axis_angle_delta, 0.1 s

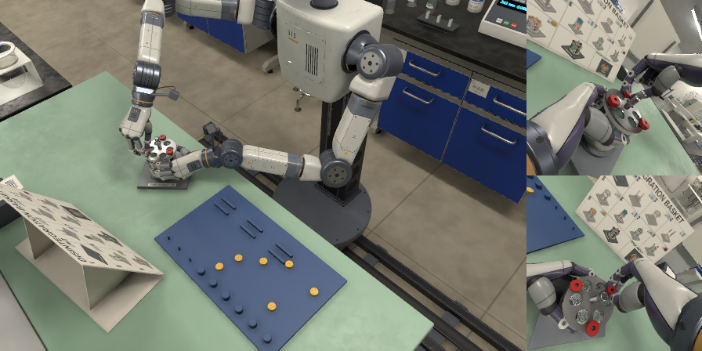R 630 -180 123, 1 0 -100, 94 34 1, 6, tips 10 37 123, 25 59 126, 5 57 124, -10 43 56, -22 42 51. L 591 -164 78, 20 -96 -19, -98 -21 0, 77, tips 15 -1 125, 21 -93 126, 4 -94 126, -13 -94 122, -27 -89 109. Base. Camera 971 774 1008, -43 -52 -74, -73 68 -6

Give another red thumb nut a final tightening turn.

right position: 0.0 0.1 0.0; rotation: -0.62 0.78 0.10 0.2; gripper: 0.0; thumb: 0.3 0.8 -0.2; index: -0.1 -0.5 -0.1; middle: 0.0 -0.3 -0.1; ring: 0.0 0.0 0.0; little: 0.0 0.0 0.0
left position: 0.0 0.0 0.0; rotation: -0.54 0.79 -0.29 0.2; gripper: 6.2; thumb: -0.1 -1.9 0.0; index: 0.0 1.0 0.1; middle: -0.1 0.6 0.0; ring: 0.1 0.4 0.1; little: 0.0 -0.1 0.0
base: 0.0 0.0 0.0
